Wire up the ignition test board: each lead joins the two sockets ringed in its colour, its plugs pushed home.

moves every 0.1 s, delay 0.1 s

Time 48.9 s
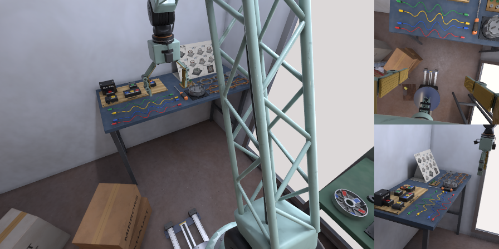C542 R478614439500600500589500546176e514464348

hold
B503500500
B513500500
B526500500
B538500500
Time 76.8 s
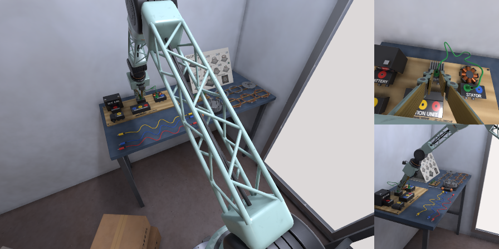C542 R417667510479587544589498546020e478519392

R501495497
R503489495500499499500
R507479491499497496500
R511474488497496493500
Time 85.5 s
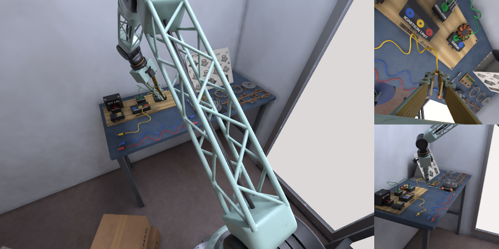C542 R457648481530594517550469581010e480503381

R469498503505511517500
R469498503505511517500
R469501503505511517500
R470504503506511517500
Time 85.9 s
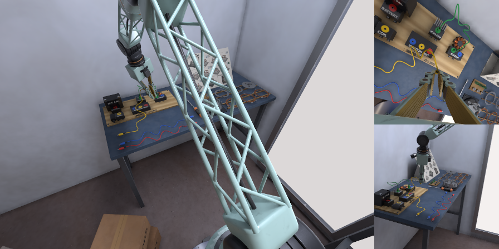C542 R443647482512597521569477569010e482500378

R470506502506511517500
R470507502506511517500
R472512503505511517500
R475516502505510516500
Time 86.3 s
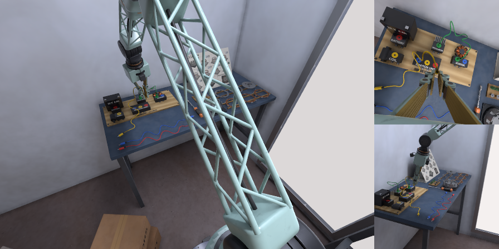C542 R431649484495596528583488555010e482498377

R479521502504507513500
R484522500503504509500
R491519500
R496512500501501502500
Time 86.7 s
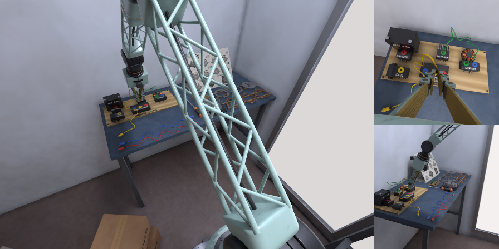C542 R422657484483593534589499546010e481501379

R499506500
R500504499
hold
hold
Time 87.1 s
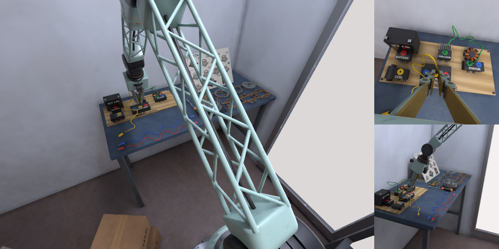C542 R422660484482592535589500545010e480502379

hold
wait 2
R500503500
R500507500
R500510499500499501500
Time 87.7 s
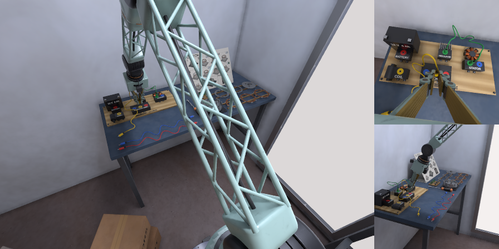C542 R422661484483592534589500545010e480503380

R500511499501499502500
R500510500
R500510500
R500510500
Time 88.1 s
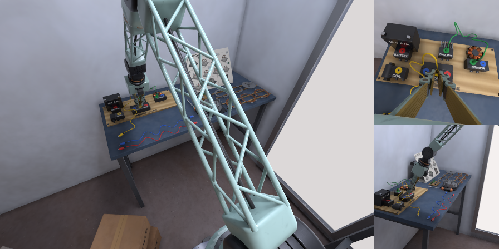C542 R422665484481592535589501546010e480505381

R501510499499500499500
R500514499498500499500
R501519498497500498500
R501521498497500498500
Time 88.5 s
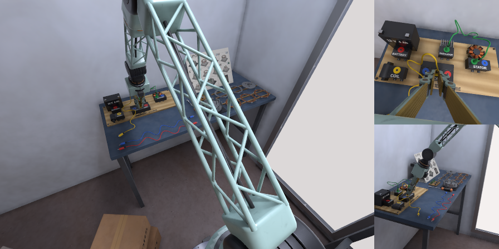C542 R422667484481592535589501546010e479506383

R501523497496500498500
hold
R502519497
R502514497497500498500
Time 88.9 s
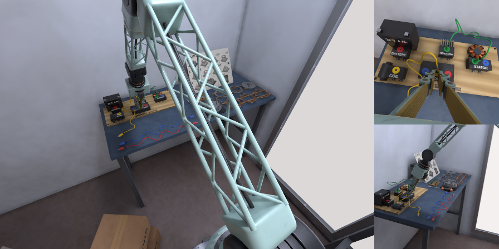C542 R422668485481592535589501546010e479507383

R501509498498500499500
R501503498499500499500
R500498499499500500500
R500497499
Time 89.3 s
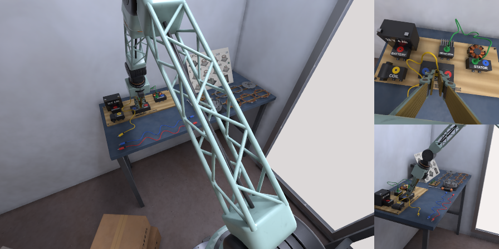C542 R422668484481592536589500546010e479506382

hold
hold
R500497499501500500510
hold
